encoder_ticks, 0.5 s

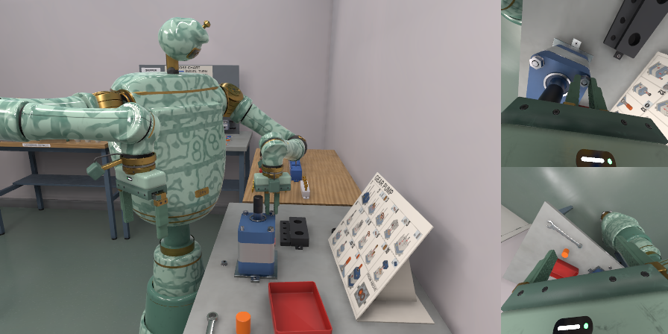R joints 117 77 -114 124 -119 105 -77, 352 -354 293, 1 0 -100, -100 0 -1, 110. L joints 51 33 -66 121 109 -134 -98, 339 120 165, -1 1 -100, 70 72 0, 16. Torso joints 466. Base. Camera 960 -741 621, -61 74 -28, 77 64 0
3379,2923,747,3456,696,3238,1168,110,2628,2418,1293,3422,3292,522,938,16,466,0,0,2048

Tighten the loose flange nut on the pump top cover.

3378,2923,747,3457,696,3236,1170,110,2578,2398,1347,3423,3304,454,590,31,467,0,0,2048
